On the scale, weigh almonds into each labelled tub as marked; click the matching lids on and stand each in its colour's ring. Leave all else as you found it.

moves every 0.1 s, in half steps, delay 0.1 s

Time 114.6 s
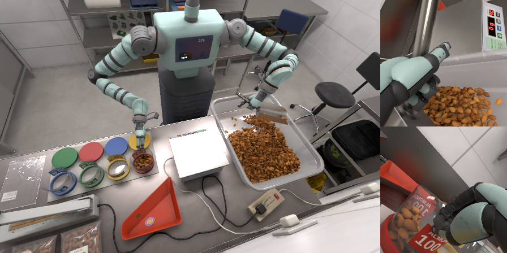C556 R456689346505583444501444417000t513539603i517549605m504552604e391657431 L579651381500598522554482582000t558423568i519462548m504463545e634626447

Rt501505498i500495498m500498499
Rt500499500i500501500m500501500
hold
Rt500499500i500502500m500502500
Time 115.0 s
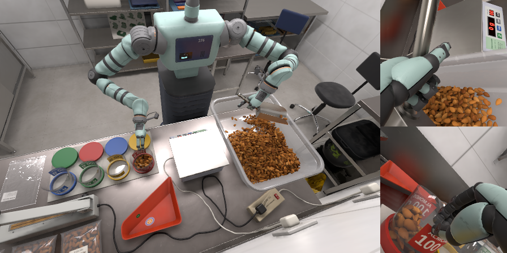C556 R456689347505583444501444417002t512537603i517551605m504553604e391657431 L579651381500598522554482582000t558423568i519462548m504463545e634626447

Rt500498500i500502500m500502500
Rt500495500i500504500m500505500
Rt500486500i500507500m500507500
Rt501486501i500505500m500505501
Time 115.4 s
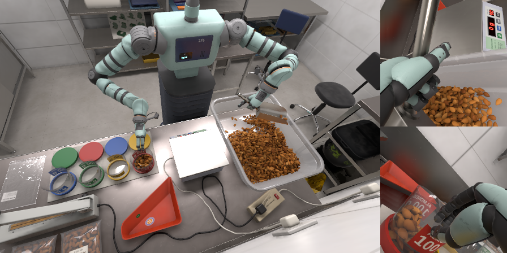C556 R456689347505583444501444417008t512534603i517554605m503557604e391658431 L579651381500598522554482582000t558423568i519462548m504463545e634626447

Rm500501501
R499494502m500498501
R499470502i501500500e492484489
R499440502e487472482
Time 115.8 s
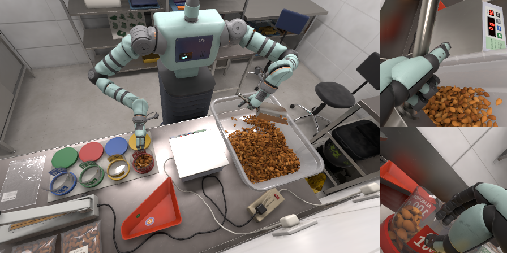C556 R456689347505583444501444417024t513522604i517558605m503559605e391657431 L579651381500598522554482582000t558423568i519462548m504463545e634626447

R495434497503504499500e490476481
R487444495507510499500e496484482
R476468490512518499500e505496482
R466490484517526498500e512510482
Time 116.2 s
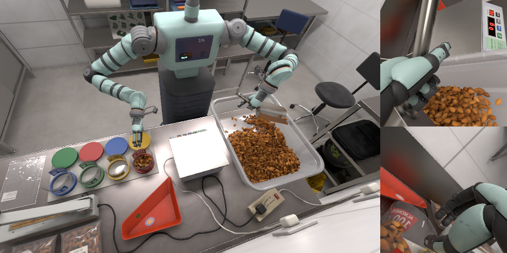C556 R454676345503585447497447415024t513521604i518558605m504558605e389652428 L579651381500598522554482582000t558423568i519462548m504463545e634626447

R460500481519530499500e517518482
R458502480519532499500
R458500480520532497500
R458500480520530497500
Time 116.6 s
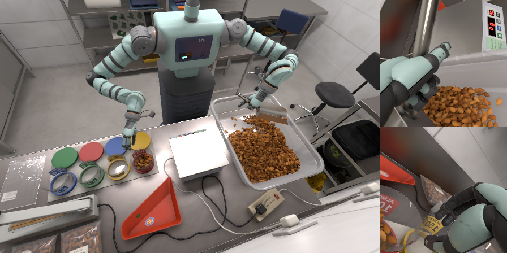C556 R445677341494592460476460412024t513521604i518558605m504558605e392655424 L579651381500598522554482582000t558423568i519462548m504463545e634626447

R458502480519530499500
R460502481519530499500e526516468
R473500488513520500500
hold
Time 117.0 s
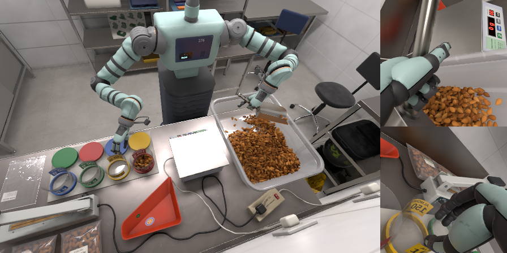C556 R436678337489596476456473414024t513521604i518558605m503558605e397659419 L579651381500598522554482582000t558423568i519462548m504463545e634626447

R499496502500502500500
hold
hold
R499514506
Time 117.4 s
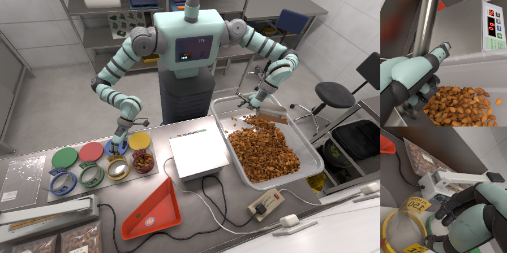C556 R435678337488597477455474415024t513521604i518558605m503558605e398660417 L579651382500598521554482582000t558423568i519462548m504463545e634626447

R498536508
R498546508
R499546506
R500528504
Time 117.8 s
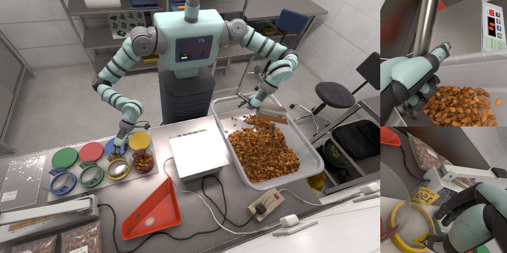C556 R435685338488597477455474415024t513521604i518558605m504558605e398661420 L579651381500598522554482582000t558423568i519462548m504463545e634626447

hold
hold
hold
Rt500504500i500497500m500495500 L499498540503514504500
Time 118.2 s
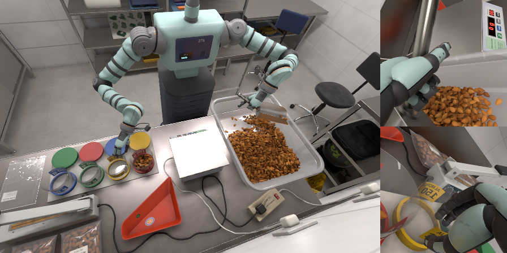C556 R435689338488597477455474415024t513521604i518558605m503558605e398662421 L579651381500598522554482582000t558423568i519462548m504463545e634626447

Ri500496500 L497498578506530510500
Rm500494499 L497498594507536513500
Rt500503500i500496500m500494499 L497498594508536511500
Rt500503500i500496500m500495500 L496500593508536511500
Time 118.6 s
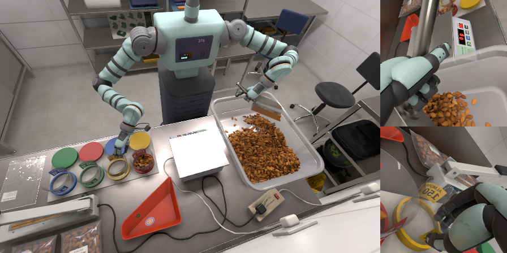C556 R435689338488597477455474415016t513525604i518554605m504553605e398662421 L579651397498597525571484568000t558423568i519462548m504463545e638626456

R500498500t500503500i500496500m500496500 L496502588510536512500e512508554
Rt499503500i500496500m500496500 L500506581511536513500
Rt499504500i500496500m500495500 L504514573511534513500
Ri500496500m500495500 L514532555515530515500
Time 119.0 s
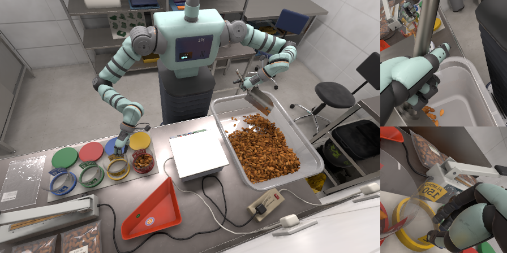C556 R435689338488597477455474415008t513528604i518550605m504548605e398662421 L578653415497595532588488546000t558423568i519462548m504463545e640626468

Rt500504500i500496500m500495500 L524548536520526518500
Rt500504500i500495500m500499500 L529562518524524519500
R500494500t500499500i500495500 L533570506525524518500
R499474502t501504499i499498499m500497499 L533570502523520517500
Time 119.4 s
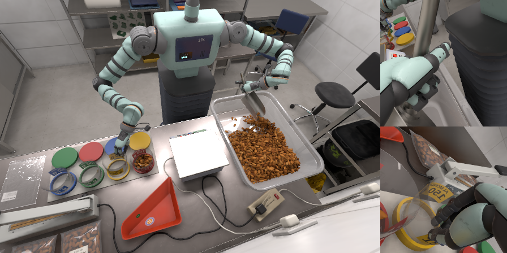C556 R435689338488597477455474415002t513530605i518546605m503544606e398662421 L583663422492589544596494529000t558423568i519462548m504463545e640632472

R499448502t501512496i499494497m500494497e495488488 L530568498518516514500
R499420502t502520492i499491495m500492496e498484478 L523562494511512508500
R499398502t502515494i499493496m501495497e504488471 L517552489505506503500
R503392504t501515494i499490496m501493497e511490463 L517546477496502495500
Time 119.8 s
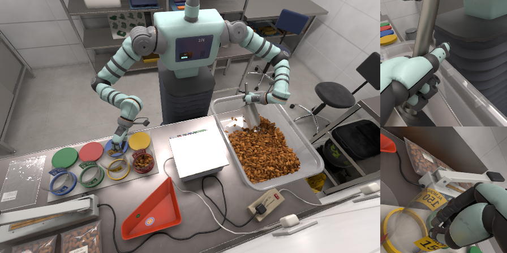C556 R435676338488597477455474415000t513532604i518545605m503543605e398660419 L590680421488580559599503516000t558423568i519462548m504463545e637640468

R509398505499496502500t501517493i499489495e517490455 L520544467487502491500
R536424510499488502500t501518492i499487494m500492496e523496458 L524542459480500487500
R566456517500480500500t502519492i499487494m500491496e530502461 L529540450473500483500
R588478522500472500500m501491495 L534538445473500483500
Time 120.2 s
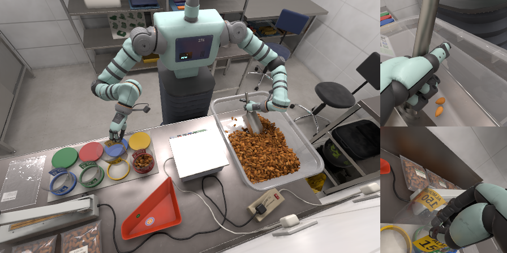C556 R441658339489596476461474412000t513533604i517545605m503543606e401658410 L595690413494586550599497515000t558423568i519462548m504463545e633646464

R601492527500468500500i500487494 L535536444476500485500
R608496528500466500500 L537532440476500485500e476528473
R608498526501466498500 L537530438478500486500
R608500526501464498500 L537528438479500489500
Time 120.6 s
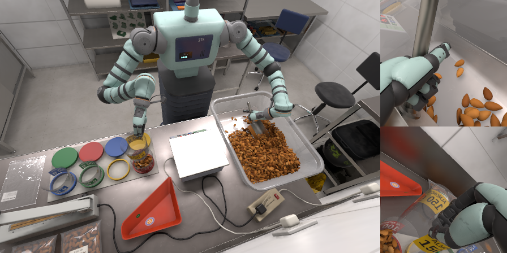C556 R460656344494596474480473406000t514533604i516544605m505542605e410660403 L602698402503593536598490516000t558423568i519462548m504463546e629652459

R608500528501464498500t500519491m499493496 L538526437482500491500
R609498529501466498500 L539516435486500492500
R610498527501466498500 L540506433492500494500
R608498526501464498500e557496465 L539502430496500495500
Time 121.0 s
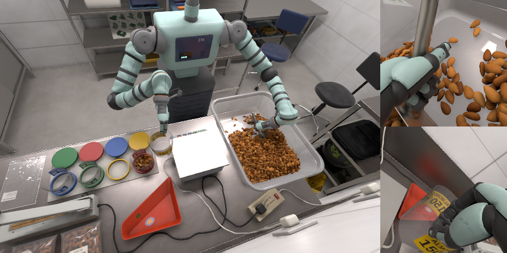C556 R487656351502596474508474404000t514533604i515544605m503542605e423663395 L611704386510597523597485518000t558423568i519462548m504463546e623654450

R608500526501464498500t499518492i502486494e556492467 L537496436493500496500
R608500526501464498500e559492470 L525492454484500492500
R606500527501466498500e558490477 L515490472474498484500
R588508527501472498500 L511486483467498480500
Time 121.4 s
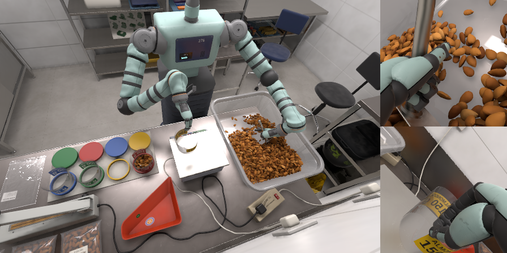C556 R511656356508597476533474409000t514533604i514544605m503542605e436662388 L618705374515598516597482519000t558423568i519462548m504463547e618650438

R566518521501478498500t498518492i502485493m501494497 L507480488465500481500
R532514512499488497500 L502464492465500481500
R506504506 L496444498465500481500
R496500503501498498500t497516494i498492497 L490424510466500482500
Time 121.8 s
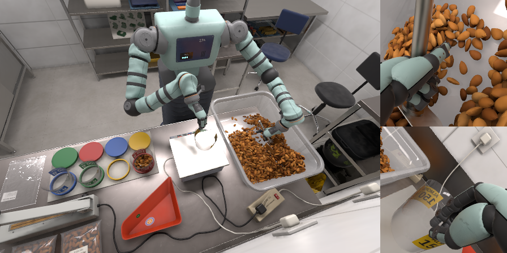C556 R523659359511597477544474414000t513532604i520542604m504544606e443661386 L621700370529596494593473524000t558423568i519461549m504463548e622653446

R496498503t498514495i497498499m500492496 L486414518470500484500
Rt499515494 L488418518468500483500
Ri498496498 L490434515469500481500e514504542
Rt500514495i499493497m501493496 L494460508481500490500
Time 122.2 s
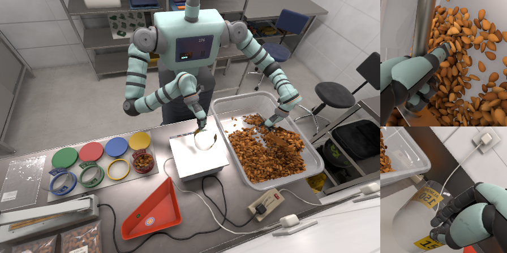C556 R523659359512597477545474414000t511533604i518545605m503544606e443661386 L619684373541587473589467531000t558423568i519462548m504463547e629652458

L496484503493500496500
Rt500513495i499491496
hold
hold
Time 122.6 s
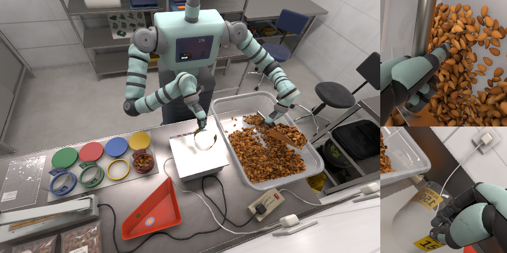C556 R523660359512597477545475414000t512533604i517544605m504544606e443662386 L619681373544584468588466533000t558423568i519462548m504463547e629652461

hold
R495496504
hold
hold
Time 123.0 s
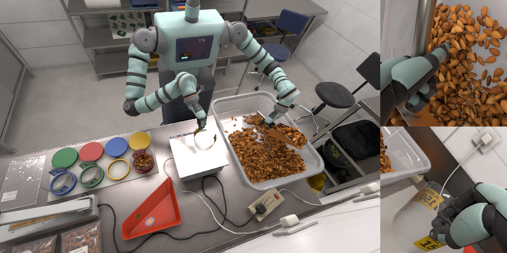C556 R523660359512597477545474414000t512533604i517544605m504544606e443662386 L619681373544584468588466533000t558423568i519462548m504463547e629652461

hold
hold
R501508498495500502500
R505520496489500503500
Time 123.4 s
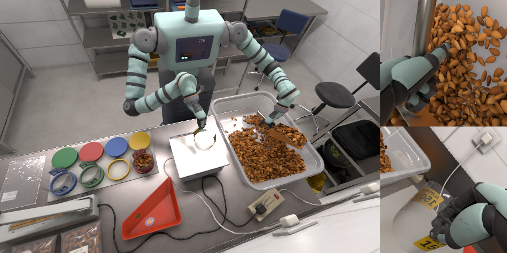C556 R523660359512597477545474414000t512533604i517544605m504544606e443662386 L619681373544584468588466533000t558423568i519462548m504463547e629652461

R507524495487500502500
R509520496487500502500
R504512497
R499502502
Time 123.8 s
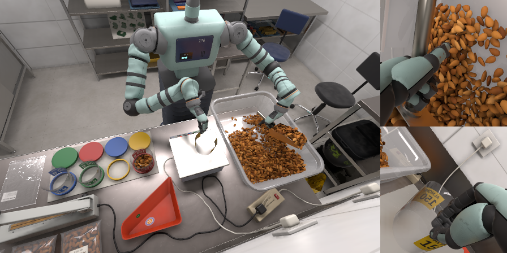C556 R525665357509594468545468417000t512533604i517544605m504544606e442663387 L619681373544584468588466533000t558423568i519462548m504463547e629652461

Rt501515494i500491496m500492496
Rt501517493i500489495m500491495
R497500501500500500500t501514494i500491496m500493496
Rt500505499i500497499m500498499
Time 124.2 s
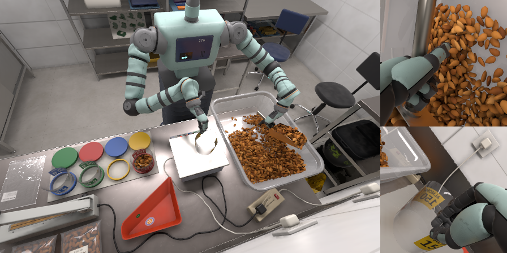C556 R525665357509594468545468417000t512533604i517544605m503544606e442663387 L619681373544584468588466533000t558423568i519462548m504463547e629652461

Rt500499500i499501500m500501500
Rt500498500i499501500m500501500
Rt500498500i500502500m500502500
Rt500498500i500502500m500502500
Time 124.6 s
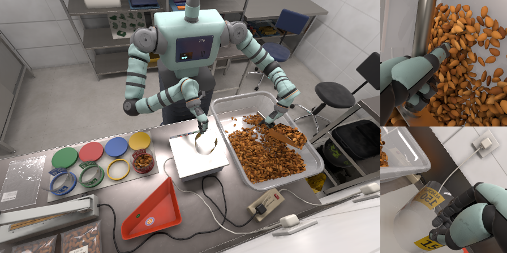C556 R525665357509594468545468417002t511531604i516546605m503545606e442663387 L619681373544584468588466533000t558423568i519462548m504463547e629652461

Rt500494500i500506500m501507500
Rt501490500i500511500m501511499
Rt501492500i501510500
hold
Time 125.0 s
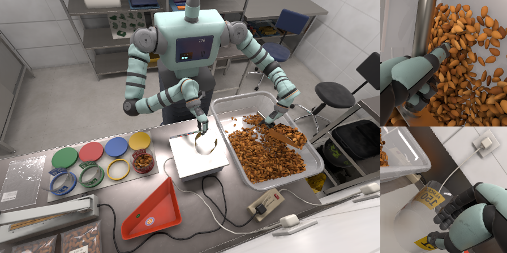C556 R525665357509594468545468417016t512524604i517553605m504553605e442663387 L619681373544584468588466533000t558423568i519462548m504463547e629652461

Rm499503500
hold
R497492501
R497466501
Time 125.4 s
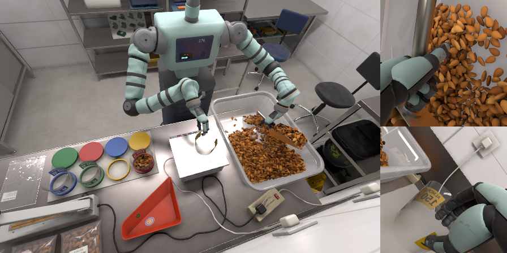C556 R525665357509594468545468417024t512521604i518557605m503557605e442663387 L619681373544584468588466533000t558423568i519462548m504463547e629652461

R496438503e520482484
R487430500500496500500e511474479
R471434496503492499500e488472480
R439444488507482499500e443468488
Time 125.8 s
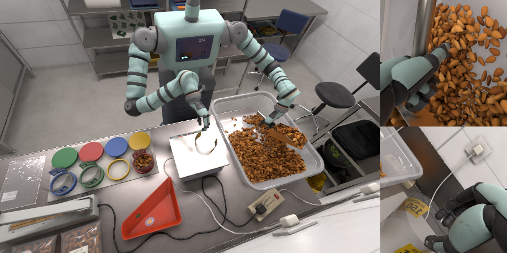C556 R523653357510595469547468418024t512521604i518558605m503558605e445660384 L619681373544584468588466533000t558423568i519462548m504463547e629652461

R410452481511474501500e402464500
R395456480512470502500e391464512
R395456480513468500500e397466522
R398456479513468500500e412468528 L498494504
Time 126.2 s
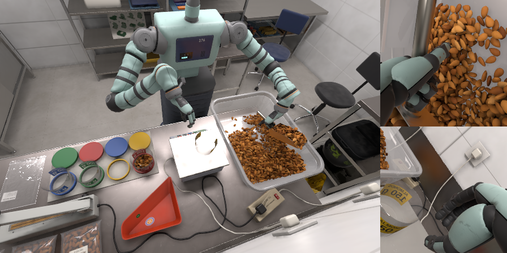C556 R504643353515597479563475427024t512521604i518558605m503558605e427652384 L619681373544584468588466533000t558423568i519462548m504463547e629652461

R400456479512468502500e427470527
R402456479512470502500e439468524
R402456479513470500500e451466519
R400458479513468500500e458460514
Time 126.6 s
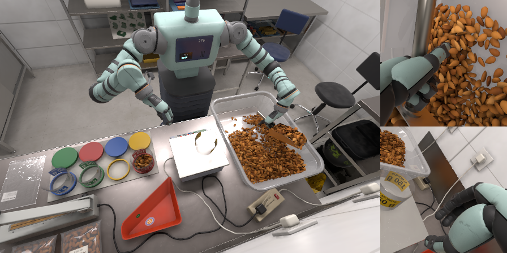C556 R483634349518598493579481442024t512521604i518558605m503558605e410645390 L619681373544584468588466533000t558423568i519462548m504463547e629652462

R398460479512468502500e467454507
R398458479512470502500e470446505
R400458479512470502500e475438500
R402460479514468503500e482430495
